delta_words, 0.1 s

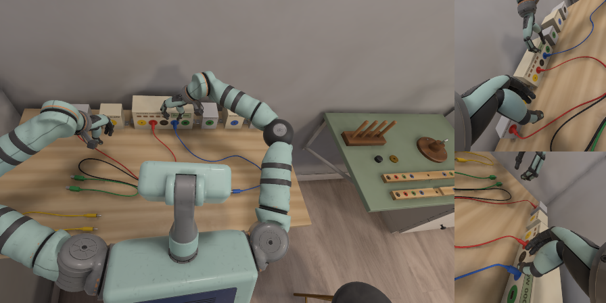R -65 741 637, 0 100 0, -100 0 9, 27, tips 13 20 104, 18 59 105, 4 59 105. L -259 701 486, 0 100 0, -36 0 -93, 26, tips 13 -20 105, 18 -59 105, 3 -59 106. Base. Camera 1653, 16 81 56, 98 -19 0

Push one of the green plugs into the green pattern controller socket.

R left 3 up 8 away 1 tipaway 0 close 1t500500500i500500500m500500500 L right 0 open 1t500500500i500500500m500500500 B500500500
